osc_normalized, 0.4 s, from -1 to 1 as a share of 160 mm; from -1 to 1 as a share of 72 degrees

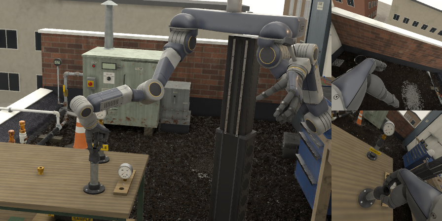R 501 -326 180, 0 0 -100, -97 -25 0, 24, tips 15 27 124, 23 66 125, 6 66 125, -10 43 56, -22 42 51. L 423 344 488, 50 -56 -66, -60 -78 20, 96, tips 15 12 123, 21 -106 124, 4 -106 125, -13 -107 122, -28 -104 102. Base. Camera 1568 770 803, -78 -55 -28, -59 81 5

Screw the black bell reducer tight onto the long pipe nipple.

[0.003, 0.001, -0.003, -0.005, -0.002, 0.057, 0.39, -0.007, -0.130, 0.033, 0.009, 0.059, 0.010, 0.000, 0.071, 0.019, 0.000, 0.000, 0.000, 0.000, 0.000, 0.000, -0.003, 0.000, 0.001, 0.000, 0.000, 0.000, -1.00, 0.000, 0.000, 0.000, 0.000, 0.000, 0.000, 0.000, 0.000, 0.000, 0.000, 0.000, 0.000, 0.000, 0.000, 0.000, 0.000, 0.000, 0.000]
